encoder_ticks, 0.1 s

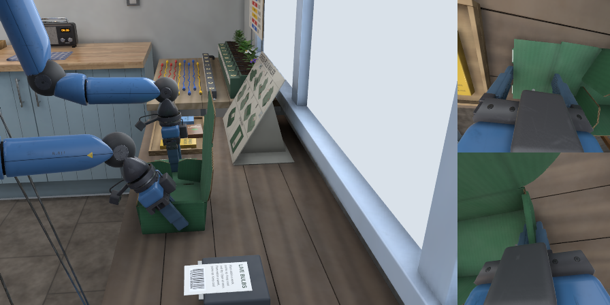R joints -18 -6 90 -12 -53 22, 499 -116 890, 55 1 -83, 1 -100 0, 13. L joints 4 5 82 3 -83 -6, 482 232 877, 8 -5 -100, -3 -100 4, 82. Torso joints 845. Base. Camera 535 -982 1447, 8 91 -41, 100 -9 -1
1842,1982,3073,1913,1449,2299,13,2092,2108,2982,2081,1102,1980,82,845,0,0,2048

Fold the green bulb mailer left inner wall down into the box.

1840,1976,3059,1902,1483,2310,4,2091,2075,3020,2089,1147,1991,80,845,0,0,2048
